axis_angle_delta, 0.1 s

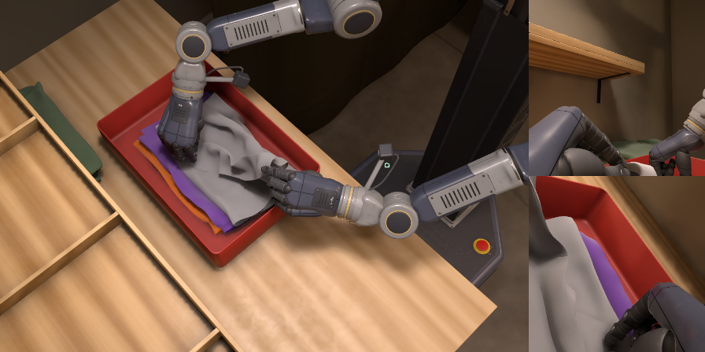R 484 -312 37, 1 1 -100, 87 49 1, 0, tips 11 37 123, 19 57 127, 6 44 73, -10 40 65, -22 39 59. L 432 -127 139, 15 -89 -43, -71 21 -67, 0, tips 15 -43 125, 16 -55 126, 6 -45 63, -10 -43 56, -22 -42 51. Base. Camera 759 272 1079, -29 -37 -88, -74 67 -4

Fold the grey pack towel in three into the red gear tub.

right position: -0.3 -0.2 0.2; rotation: 0.66 -0.70 0.25 0.2; gripper: 1.7; thumb: 0.1 -1.2 -0.1; index: -0.2 1.2 -0.1; middle: 0.0 0.0 0.1; ring: 0.0 0.0 0.1; little: 0.0 -0.1 0.0
left position: 0.0 0.0 0.0; gripper: 0.0; thumb: 0.7 -4.6 -2.8; index: 1.1 4.7 -3.2; middle: 0.0 0.0 0.0; ring: 0.0 0.0 0.0; little: 0.1 0.1 0.1
